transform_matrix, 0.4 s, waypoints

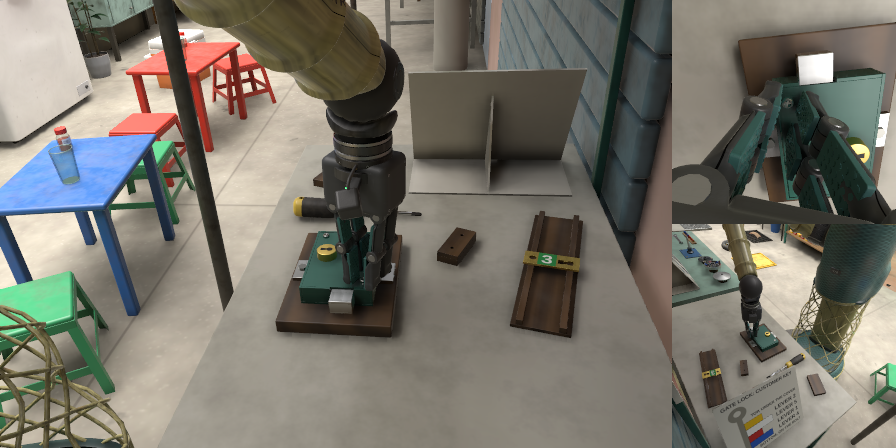R 701 -119 862, -2 0 -100, -79 61 2, 16. Camera 638 -699 1276, 4 85 -52, 99 -10 -8
matrix: -0.608 -0.794 -0.019 0.701 -0.794 0.608 0.000 -0.119 0.011 0.016 -1.000 0.862; gripper: 0.016

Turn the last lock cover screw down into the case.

matrix: 0.209 -0.978 -0.018 0.693 -0.978 -0.209 -0.010 -0.118 0.006 0.019 -1.000 0.862
